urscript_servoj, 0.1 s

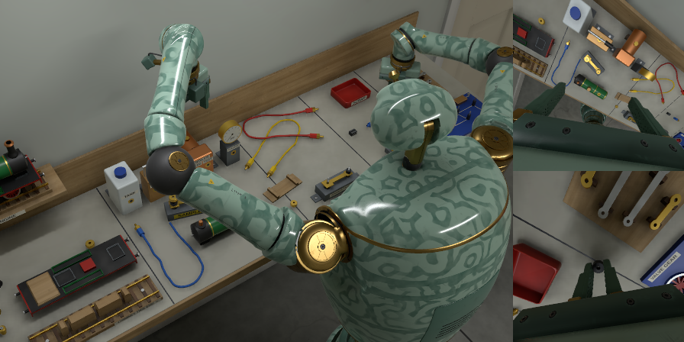R joints 105 57 -111 79 -111 91 -143, 537 -419 33, -1 0 -100, -68 -73 1, 18. L joints 138 43 -108 83 164 -130 106, 506 283 317, 0 0 -100, 35 -94 0, 110. Torso joints 299. Base. Camera -502 758 1380, 55 -37 -75, -53 -85 2
servoj([1.8381, 1.0030, -1.9305, 1.3870, -1.9288, 1.5863, -2.5011]) # right
rq_move(212) # right
servoj([2.4149, 0.7540, -1.8895, 1.4485, 2.8545, -2.2616, 1.8465]) # left
rq_move(0) # left
set_torso([0.299])
set_base([0.000, 0.000, 0.0000])

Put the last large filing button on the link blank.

servoj([1.9468, 1.0160, -1.9373, 1.4487, -1.9492, 1.7019, -2.5435]) # right
rq_move(254) # right
set_base([0.000, 0.000, -0.0003])
